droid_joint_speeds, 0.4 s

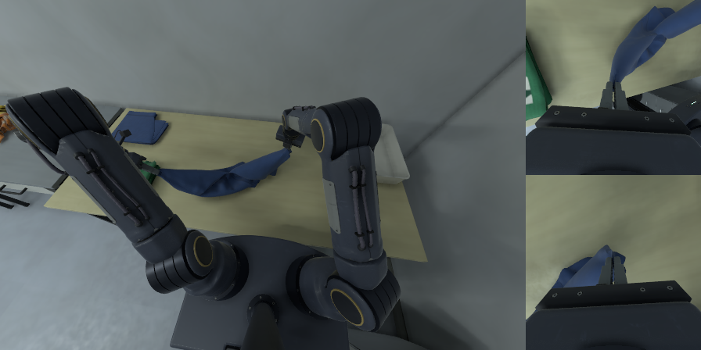R joints -39 58 -30 80 0 38 36, 591 -30 200, 28 -1 -96, -26 -96 -7, 3. L joints 25 31 -41 87 33 72 -83, 366 499 221, 17 -42 -89, -17 -90 39, 4. Torso joints 579. Base. Head 8 58. Camera 42 12 818, 52 7 -85, 14 -99 0

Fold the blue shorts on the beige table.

[0.02, -0.51, 0.04, 0.27, -0.07, 0.10, -0.28, 1.00, -0.29, -0.32, -0.04, 0.07, -0.17, 0.08, 0.31, 0.97, 0.000, 0.000, 0.000, 0.000, 0.00, 0.00]
